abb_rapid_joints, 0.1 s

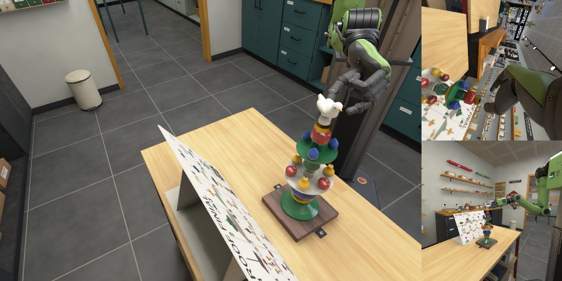R joints -8 -3 126 -46 -76, 518 -184 1115, 72 -57 -41, 64 77 5, 18, tips 15 24 124, 15 70 125, 6 43 74, -10 40 66. Torso joints 890. Camera 975 -286 1403, -68 -28 -67, -31 95 -8
MoveAbsJ [-7.8,-3.3,126.5,-45.9,-76.0], vmax, fine, tool0;
g_MoveTo 18.0;
Set_thumb [14.7,23.7,123.9];
Set_index [15.3,70.0,125.3];
Set_middle [6.5,43.5,74.3];
Set_ring [-9.9,40.4,66.1];
Set_torso [890.1];

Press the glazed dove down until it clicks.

MoveAbsJ [-4.4,-2.6,130.5,-58.1,-67.4], vmax, fine, tool0;
g_MoveTo 17.6;
Set_thumb [14.8,23.8,123.9];
Set_index [15.3,69.6,125.2];
Set_middle [6.5,43.6,74.5];
Set_ring [-9.9,40.4,66.2];
